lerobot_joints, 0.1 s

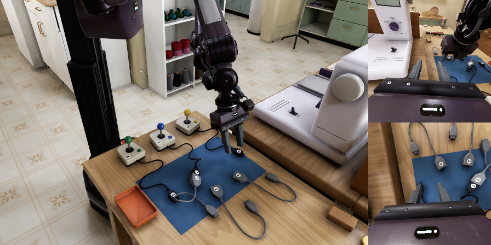R joints 107 -15 131 98 35 0 56, 515 -449 60, 23 -26 -94, -75 -67 0, 40. L joints 83 -4 -122 81 15 -32 -83, 515 -288 136, 56 -78 -29, -81 -59 -1, 40. Torso joints 723. Camera 423 -1068 604, -8 80 -60, 99 10 1
{"right_j1.pos": 107.1, "right_j2.pos": -15.3, "right_j3.pos": 131.1, "right_j4.pos": 98.1, "right_j5.pos": 34.7, "right_j6.pos": 0.2, "right_j7.pos": 55.7, "right_grip.pos": 36, "left_j1.pos": 82.7, "left_j2.pos": -4.5, "left_j3.pos": -122.4, "left_j4.pos": 81.1, "left_j5.pos": 14.7, "left_j6.pos": -32.3, "left_j7.pos": -83.2, "left_grip.pos": 36, "t1.pos": 722.8}

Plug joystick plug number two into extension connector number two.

{"right_j1.pos": 106.5, "right_j2.pos": -16.5, "right_j3.pos": 131.0, "right_j4.pos": 95.7, "right_j5.pos": 36.1, "right_j6.pos": 0.1, "right_j7.pos": 52.4, "right_grip.pos": 36, "left_j1.pos": 82.7, "left_j2.pos": -4.5, "left_j3.pos": -122.4, "left_j4.pos": 81.0, "left_j5.pos": 14.7, "left_j6.pos": -32.3, "left_j7.pos": -83.2, "left_grip.pos": 36, "t1.pos": 722.8}
